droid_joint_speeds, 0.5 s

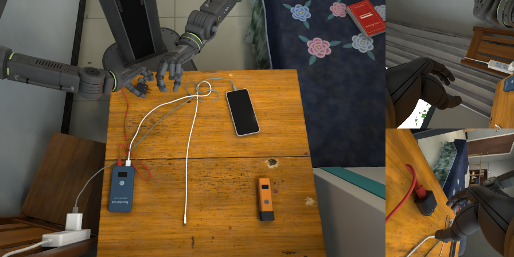R joints 46 55 -87 111 107 -36 -127, 356 -78 708, 42 49 -76, -76 65 0, 53, tips 13 7 105, 20 72 106, 6 72 105, -8 34 55, -18 33 50. L joints 14 29 -44 119 25 -15 -25, 474 -31 870, 75 -43 -50, -5 72 -69, 31, tips 13 -18 105, 20 -61 105, 5 -61 105, -8 -34 55, -18 -33 50. Torso joints 648. Base. Camera 826 -118 1551, -31 13 -94, 40 91 0

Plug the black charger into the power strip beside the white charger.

[-0.16, 0.07, 0.00, -0.02, 0.04, 0.06, -0.20, 0.41, 0.000, 0.009, 0.000, 0.000, -0.008, 0.000, 0.000, -0.008, 0.000, 0.000, 0.000, 0.001, 0.002, 0.000, -0.001, 0.00, 0.00, 0.00, 0.00, 0.00, 0.00, 0.00, 0.62, 0.000, 0.000, 0.000, 0.000, 0.000, 0.000, 0.000, 0.000, 0.000, 0.000, 0.000, 0.000, 0.000, 0.000, 0.000, 0.000, 0.000, 0.000, 0.000]
